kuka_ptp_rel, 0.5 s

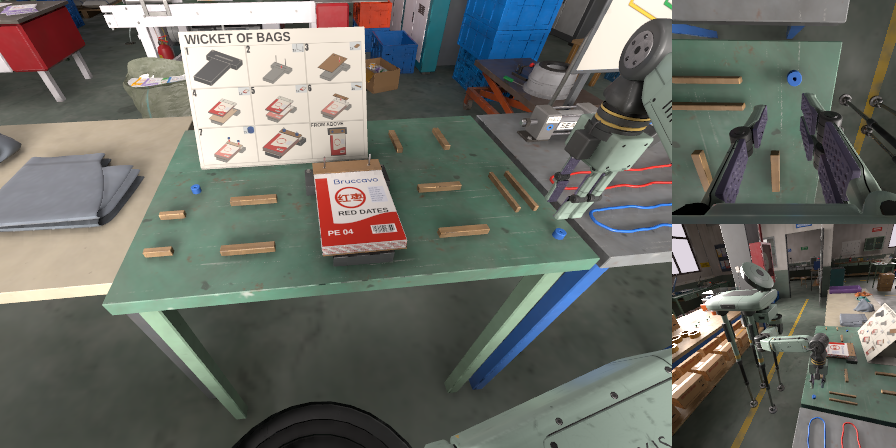R joints 86 103 -78 69 99 -106 -105, 609 -465 83, 0 1 -100, -100 -1 0, 35. Torso joints 567. Base. Camera 236 -9 448, 70 -8 -71, -11 -99 0

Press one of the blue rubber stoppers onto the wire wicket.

PTP_REL {A1 1.42, A2 -1.18, A3 -2.05, A4 -0.94, A5 -0.70, A6 2.17, A7 -2.95}
